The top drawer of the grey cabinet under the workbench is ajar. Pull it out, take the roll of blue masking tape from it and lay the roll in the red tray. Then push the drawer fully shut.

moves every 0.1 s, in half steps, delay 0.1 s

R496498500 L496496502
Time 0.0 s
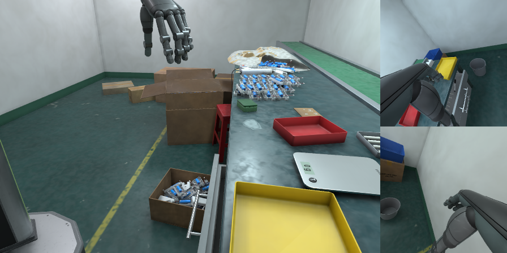C524 R361513225500600500558500418114t518487647i525624648m505625649r485625645l467623622e292509288 L479523413500600500443500582114t518513647i525376648m505376649r485375645l467377622e456422506

R496502500 L496498502e500506500
R496510500e504510500 L496508502e500514500
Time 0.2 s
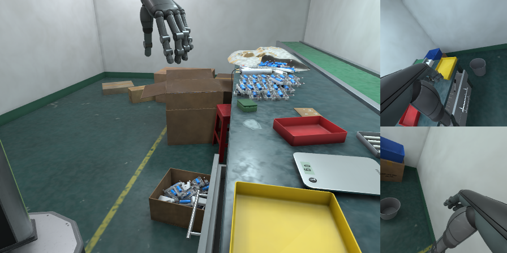C524 R361513225500600500558500418114t518487647i525624648m505625649r485625645l467623622e292509288 L479523413500600500443500582114t518513647i525376648m505376649r485375645l467377622e456422506

R496524500e504524500 L496520502e500526500
R498540500e504540500 L496536502e500544500
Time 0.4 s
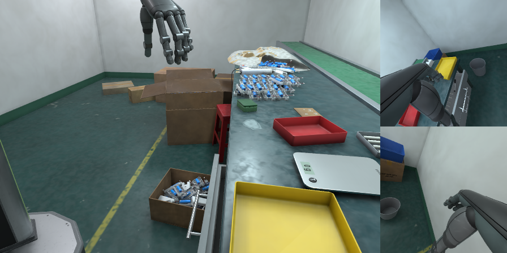C524 R361514225500600500558500418114t518487647i525624648m505625649r485625645l467623622e292510288 L479524413500600500443500582114t518513647i525376648m505376649r485375645l467377622e456422507

R498554500e502552502 L498550502e496568506
R498568502e502562506 L498564502e488600516
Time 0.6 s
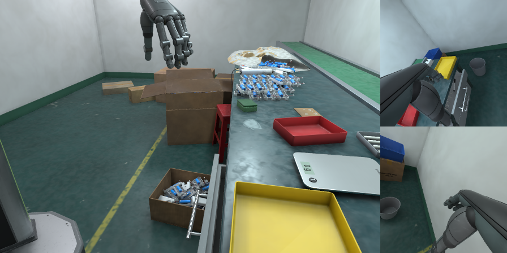C524 R361518225500600500558500418114t518487647i525624648m505625649r485625645l467623622e292514288 L479528413500600500443500582114t518513647i525376648m505376649r485375645l467377622e456427507

R496566502e500562504 L498564502e490596514
R496562502e502560504 L496562504e492586510
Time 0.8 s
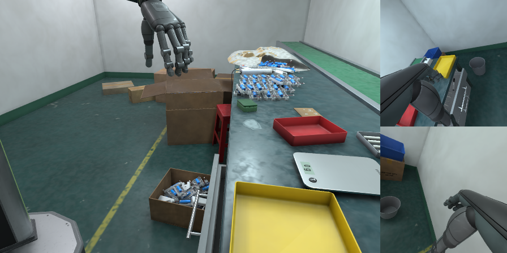C524 R361523225500600500558500418114t518487647i525624648m505625649r485625645l467623622e292517289 L479532413500600500443500582114t518513647i525376648m505376649r485375645l467377622e455431507

R496556502e502558500 L496556502e496572504
R496558500e502558500 L496556502e498570504
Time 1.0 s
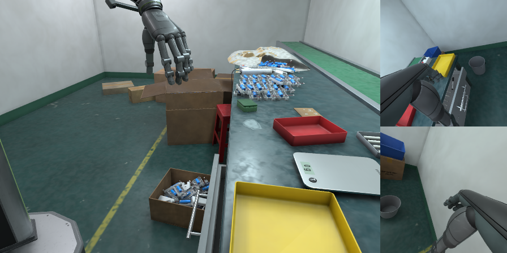C524 R361529225500600500558500418114t518487647i525624648m505625649r485625645l467623622e292524289 L479538414500600500443500582114t518513647i525376648m505376649r485375645l467377622e454441509

R498556500e504556498 L496552500e500560500
R498556500e504556500 L498554502e500562500
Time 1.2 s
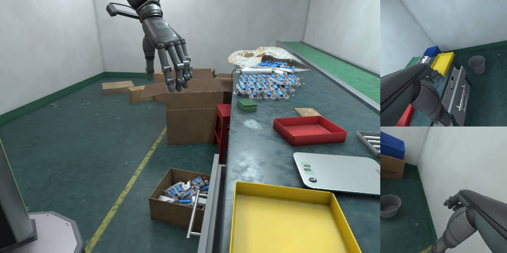C524 R361532225500600500558500418114t518487647i525624648m505625649r485625645l467623622e292526289 L479542413500600500443500582114t518513647i525376648m505376649r485375645l467377622e454443509

R498556500e504556500 L498554502e500562500
R498558500e502558500 L496556502e498566502
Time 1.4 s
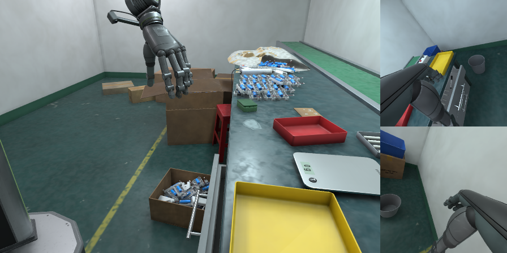C524 R361538225500600500558500418114t518487647i525624648m505625649r485625645l467623622e292532289 L479547413500600500443500582114t518513647i525376648m505376649r485375645l467377622e454450509

R496558500e502558500 L496554502e500564500
R496556500e502558500 L496554502e500560500
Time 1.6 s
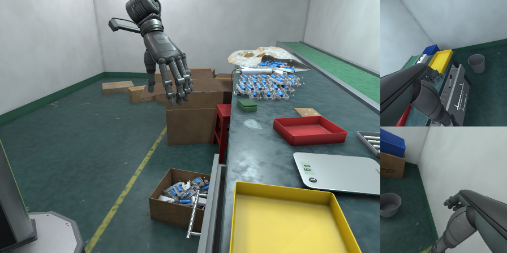C524 R361541225500600500558500418114t518487647i525624648m505625649r485625645l467623622e292535289 L479551413500600500443500582114t518513647i525376648m505376649r485375645l467377622e454452509

R496556500e502558500 L498554502e500558500
R498554502e504558498 L498552502e502556498
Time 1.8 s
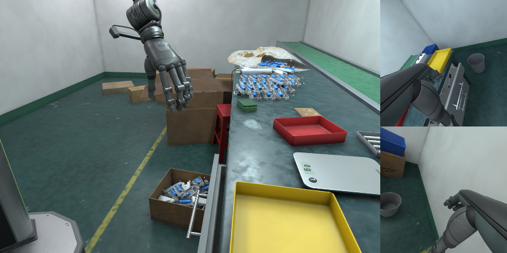C524 R361545225500600500558500418114t518487647i525624648m505625649r485625645l467623622e292539289 L479555413500600500443500582114t518513647i525376648m505376649r485375645l467377622e454457509

R498556502e504558500 L498554502e500560500
R498554502e504556498 L496552502e502556498
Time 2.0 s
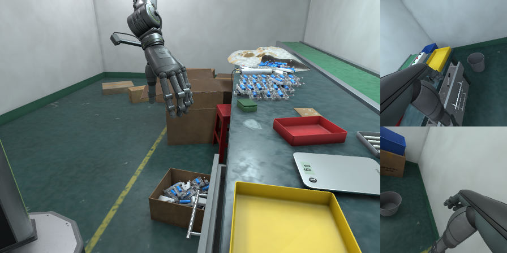C524 R361551225500600500558500418114t518487647i525624648m505625649r485625645l467623622e292546289 L479560413500600500443500582114t518513647i525376648m505376649r485375645l467377622e454463509

R498550500e504554496 L496548502e506540492
R498538500e504546492 L496536502e512514484
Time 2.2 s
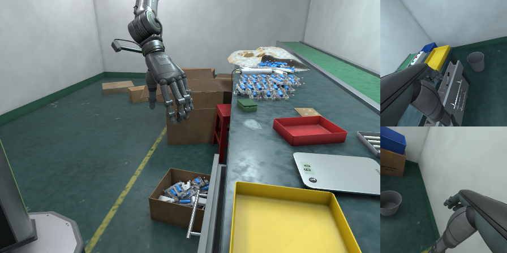C524 R361554225500600500558500418114t518487647i525624648m505625649r485625645l467623622e292548289 L479564413500600500443500582114t518513647i525376648m505376649r485375645l467377622e454465509

R496522500 Le510502484
R496510500 L496508502
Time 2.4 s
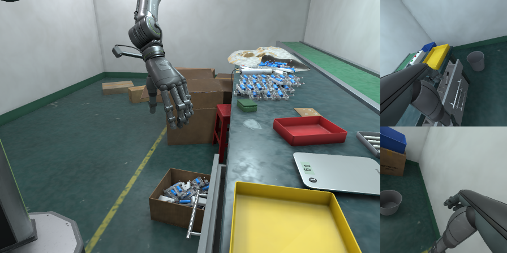C524 R361557225500600500558500418114t518487647i525624648m505625649r485625645l467623622e292552289 L479567413500600500443500582114t518513647i525376648m505376649r485375645l467377622e455467508

hold
hold
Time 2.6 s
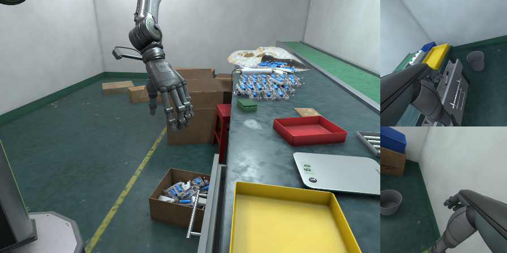C524 R361558225500600500558500418114t518487647i525624648m505625649r485625645l467623622e292554288 L479568413500600500443500582114t518513647i525376648m505376649r485375645l467377622e456467506

hold
hold
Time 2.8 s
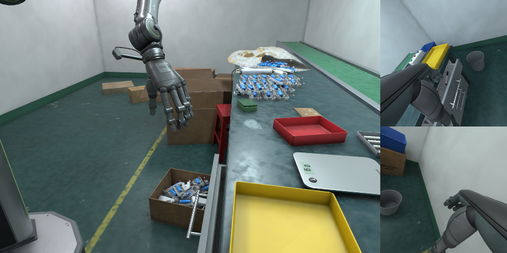C524 R361558225500600500558500418114t518487647i525624648m505625649r485625645l467623622e292554288 L479568414500600500443500582114t518513647i525376648m505376649r485375645l467377622e456467507

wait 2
Li501500500r500506501
Li502500500m501500500r500532498l502518507
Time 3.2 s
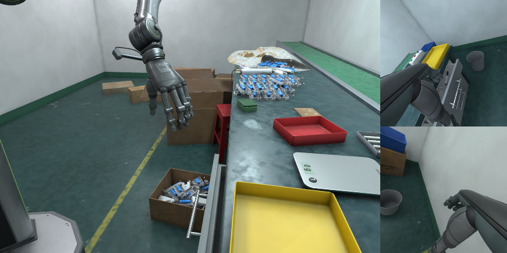C524 R361558225500600500558500418114t518487647i525624648m505625649r485625645l467623622e292554288 L479568413500600500443500582114t518513647i525376648m505376649r485375645l467377622e456467507

Li503500500m502500500r502570472l506554502
Lm502500500r503567442l508574472
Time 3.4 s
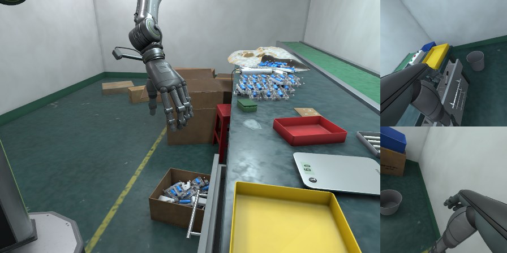C524 R361558225500600500558500418114t518487647i525624648m505625649r485625645l467623622e292554288 L479568413500600500443500582114t518513647i527376649m505376649r486398645l468389628e456467507

Lm502500500r498537442l505553445
Ll501519452
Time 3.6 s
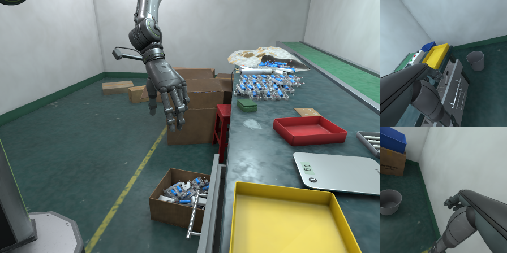C524 R361558225500600500558500418114t518487647i525624648m505625649r485625645l467623622e292554288 L479568413500600500443500582114t518513647i528376648m507376649r486451602l474447610e456467507

Lr501501492l501500475
Lr501500497l501499492
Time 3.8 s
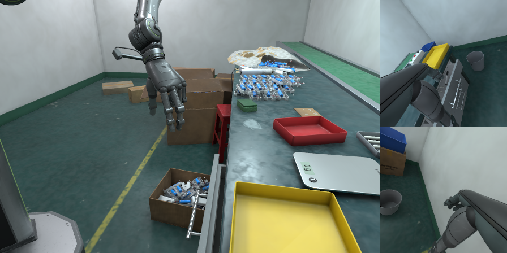C524 R361558225500600500558500418114t518487647i525624648m505625649r485625645l467623622e292554288 L479568413500600500443500582114t518513647i528376648m508376649r487451584l474455579e456467507

L500498504498498498500t500497501i500505501m500503500r501500496
L504506508494494498500t500494501i500509501m500506500
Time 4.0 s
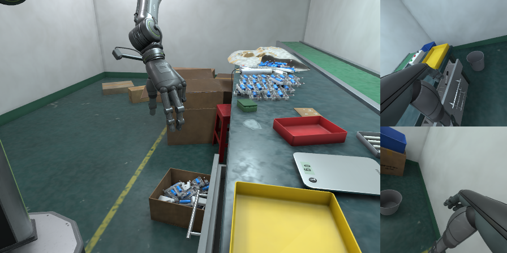C524 R361558225500600500558500418114t518487647i525624648m505625649r485625645l467623622e292554288 L479568413500600500443500582114t518513647i528376648m508376649r487452583l474454573e456467507

L512520512488486496500t500491501i500511500m500509500
L520536520482478492500t500490500i500510500m500510500
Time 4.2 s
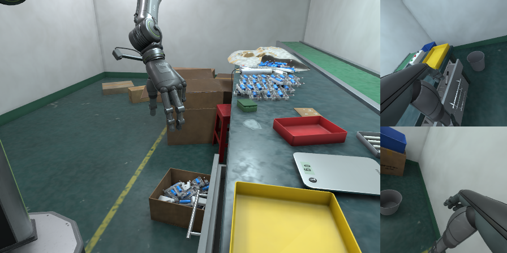C524 R361558225500600500558500418114t518487647i525624648m505625649r485625645l467623622e292554288 L479568414500600499442501581112t518510648i528382650m508379649r488452579l474454571e455468507

L530552525476472490500t500490500i500510500m500511500
L537564531474466486500t500490500i500510500m500511500
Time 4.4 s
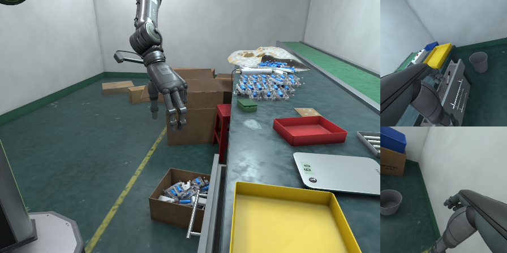C524 R361558225500600500558500418114t518487647i525624648m505625649r485625645l467623622e292554288 L481571414501600495438504579098t518503648i528389649m508385649r488452579l474454571e453473510

L543572531474464484500t500490500i500510500m500511500
L545576533476460482500t500490500i500504500m500505500
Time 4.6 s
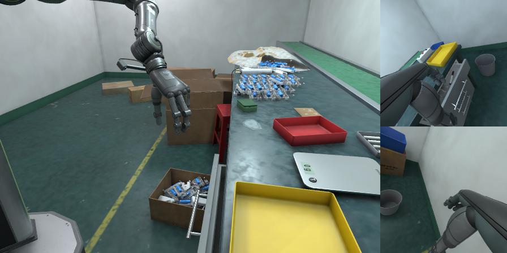C524 R361558225500600500558500418114t518487647i525624648m505625649r485625645l467623622e292554288 L484575416505599489432511573085t518497648i528395649m508392649r488452579l474454571e448484515

L547580533480460480500t500496500i500503500m500505500
L547584531482458478500t500497500
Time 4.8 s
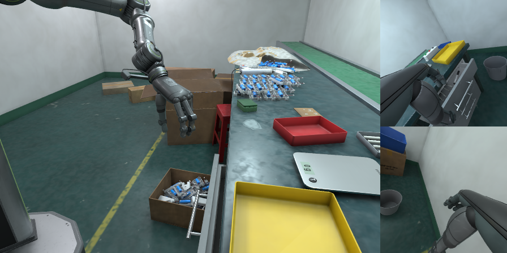C524 R361558225500600500558500418114t518487647i525624648m505625649r485625645l467623622e292554288 L489582419512598482425521562072t518489648i528400649m508398649r488452579l474454571e437503520

L549588531484458476500t500496500i500504500m500504500r500500499l500500499
L551594533488458476500t500501500i500501500m500501500r500501500l501500500
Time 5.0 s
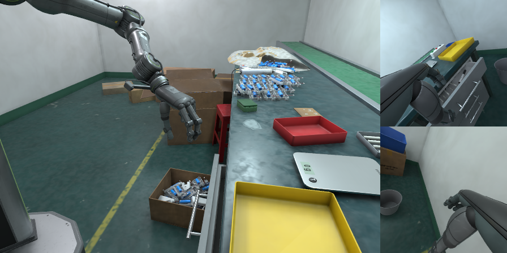C524 R361558225500600500558500418114t518487647i525624648m505625649r485625645l467623622e292554288 L492587421517596479421526555071t518489648i528401649m508400649r488452579l474454571e433510521

L553596533492458474500t499500500i500499500
L555598533498460474500
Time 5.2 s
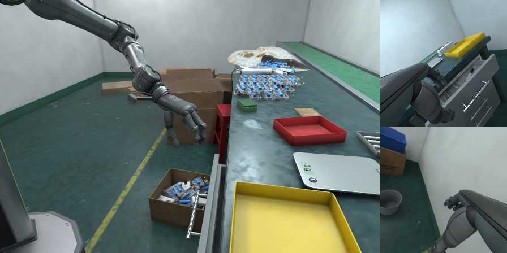C524 R361558225500600500558500418114t518487647i525624648m505625649r485625645l467623622e292554288 L496594423525594478417533545067t518487648i528403649m508401649r488452578l474454571e425523520

L553594529502462474500t500499500i500499500
L544578523504468478500r500499500
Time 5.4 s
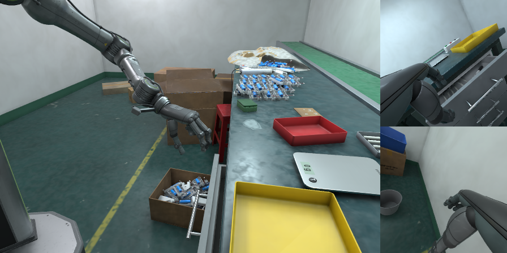C524 R361558225500600500558500418114t518487647i525624648m505625649r485625645l467623622e292554288 L502603426535591480415540533069t517488648i528401649m508401649r488453579l475454571e416539513

L532558515506476484500
L518534510504486490500
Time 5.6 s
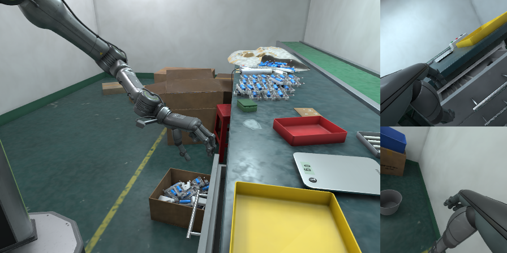C524 R361558225500600500558500418114t518487647i525624648m505625649r485625645l467623622e292554288 L505609428541590483414544528068t518487648i528401649m508401649r488453579l475454571e414544511

hold
hold
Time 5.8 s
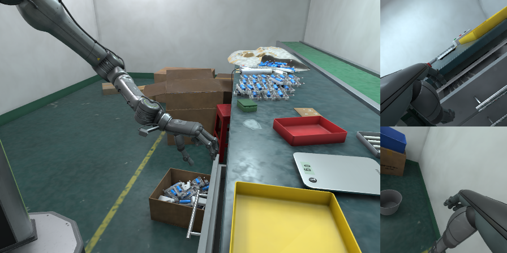C524 R361558225500600500558500418114t518487647i525624648m505625649r485625645l467623622e292554288 L508612429544589487415546524068t518487648i528401649m508401649r488452579l475454571e412548507

hold
hold
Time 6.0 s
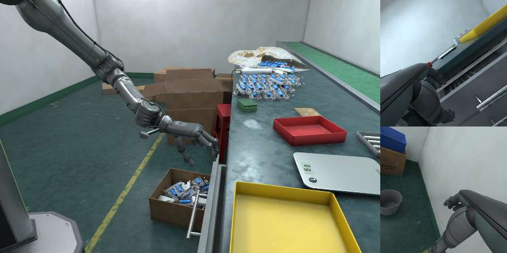C524 R361558225500600500558500418114t518487647i525624648m505625649r485625645l467623622e292554288 L508613429545588487415547523068t518487648i528401649m508401649r488452579l475454571e412549507

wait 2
L498496502
L498494502
hold
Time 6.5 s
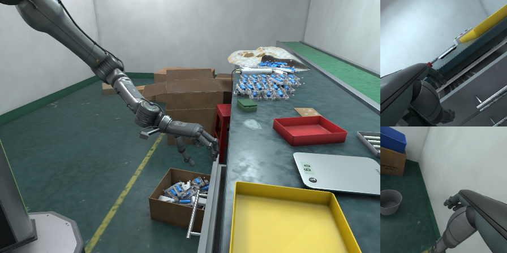C524 R361558225500600500558500418114t518487647i525624648m505625649r485625645l467623622e292554288 L508613429545588488415547523068t518487648i528401649m508401649r488452579l475454571e412549507

hold
hold
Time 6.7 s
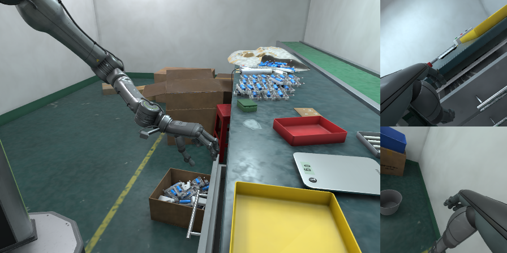C524 R361558225500600500558500418114t518487647i525624648m505625649r485625645l467623622e292554288 L508613429545588488415547523068t518487648i528401649m508401649r488452579l475454571e412549507

L508512500
L518530498
L528550495
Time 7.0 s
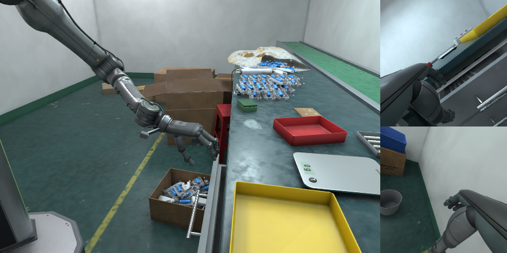C524 R361558225500600500558500418114t518487647i525624648m505625649r485625645l467623622e292554288 L508613429545588488415547523068t518487648i528401649m508401649r488452579l475454571e412549507

L532560495
L530560497502500504500
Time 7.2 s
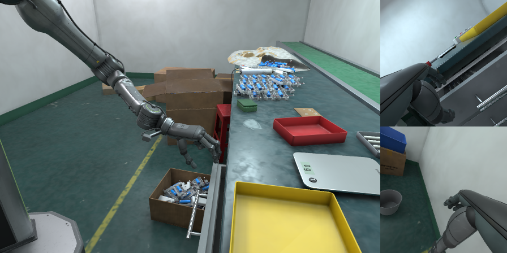C524 R361558225500600500558500418114t518487647i525624648m505625649r485625645l467623622e292554288 L511618429545588488415547523068t518487648i528401649m508401649r488452579l475454571e412552502

L522554498502500506500
L504542500502500510500
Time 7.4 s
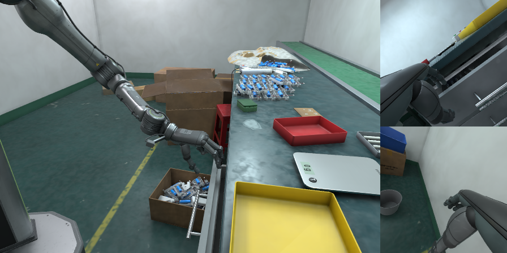C524 R361558225500600500558500418114t518487647i525624648m505625649r485625645l467623622e292554288 L513621429545588488415547523068t518487648i528401649m508401649r488452579l475454571e413554501

L484532504502500512500
L460516507504500512500
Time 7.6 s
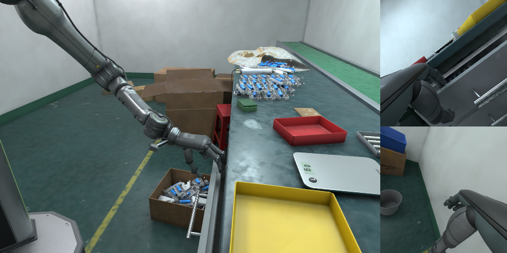C524 R361558225500600500558500418114t518487647i525624648m505625649r485625645l467623622e292554288 L515625429543590488414544524068t518487648i528401649m508401649r488452579l475454571e414555498

L436504511504500510500
L408498516502500508500
